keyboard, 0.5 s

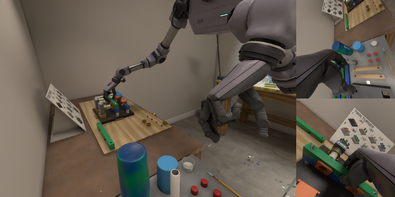R -304 346 1025, -2 100 0, -84 -2 -54, 19, tips 15 30 124, 22 64 125, 5 64 125, -12 42 56, -28 40 50. L 170 168 249, 16 93 -34, 87 -30 -40, 65, tips 15 -7 125, 24 -86 125, 5 -87 125, -11 -40 66, -27 -37 60. Base. Camera 466, -2 32 95, 100 5 0

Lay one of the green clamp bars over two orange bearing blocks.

R> a1 z13 thumb -1 -16 2 index 1 12 1 middle 0 11 1 ring 0 -1 3 little 0 0 2
